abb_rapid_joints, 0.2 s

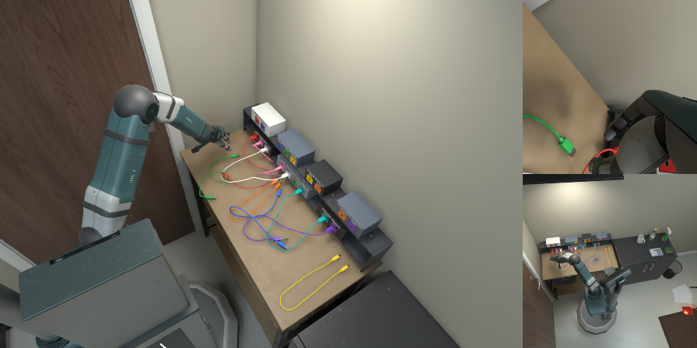R joints 55 36 109 -13 -42, 404 -509 100, -16 -47 -87, 92 -39 3, 16, tips 15 25 124, 15 68 125, 6 44 74. Torso joints 619. Base. Camera -439 -143 977, 55 -35 -76, -51 -86 3
MoveAbsJ [54.9,36.3,108.6,-12.6,-41.7], vmax, fine, tool0;
g_MoveTo 15.9;
Set_thumb [15.1,25.2,124.3];
Set_index [15.4,68.5,125.5];
Set_middle [6.5,43.8,74.3];
Set_torso [619.1];
Set_base [0.0,0.0,0.0];

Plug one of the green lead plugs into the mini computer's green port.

MoveAbsJ [54.7,40.3,107.2,-17.8,-49.7], vmax, fine, tool0;
g_MoveTo 15.8;
Set_thumb [15.0,25.3,124.3];
Set_index [14.7,68.9,125.8];
Set_middle [5.6,43.9,74.1];
Set_base [-0.1,0.0,0.0];
